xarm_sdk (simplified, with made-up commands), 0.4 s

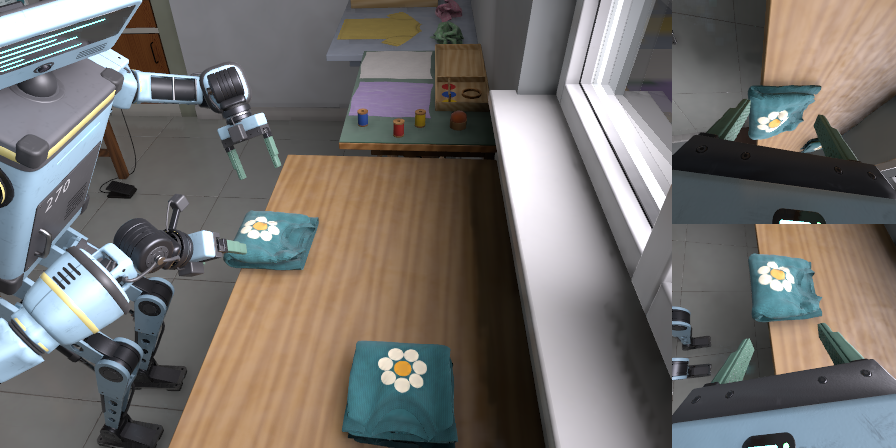R 501 -146 116, 25 68 -69, 94 1 35, 91. L 501 156 123, 35 -37 -86, 93 1 37, 90. Base. Camera 883 -862 798, -15 76 -63, 99 15 -6
right.set_servo_cartesian([501.1, -145.9, 116.4, 153.0, -39.1, 108.4])
right.set_gripper_position(700)
left.set_servo_cartesian([501.4, 155.8, 122.9, 156.8, 20.4, 81.9])
left.set_gripper_position(695)
base.move(0.0, 0.0, 0.0)

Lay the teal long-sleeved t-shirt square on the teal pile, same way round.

right.set_servo_cartesian([479.4, -137.8, 100.9, 136.8, -35.4, 119.3])
left.set_servo_cartesian([474.3, 134.7, 107.1, 144.0, 13.9, 82.2])
